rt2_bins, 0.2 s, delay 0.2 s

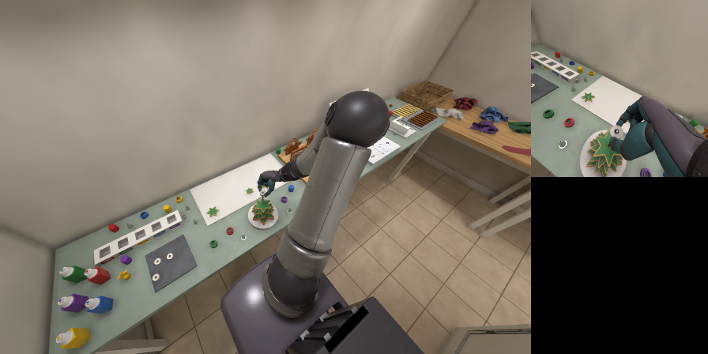R 422 -149 221, -5 37 -93, 99 16 0, 10, tips 15 30 124, 15 65 125, 7 45 62, -10 43 55, -22 42 51. Base. Camera 7 110 890, 55 -36 -76, -55 -84 0

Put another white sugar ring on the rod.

0 129 128 104 128 128 128 255 128 128 128 128 128 128 128 128 128 128 128 128 128 128 128 128 128 128
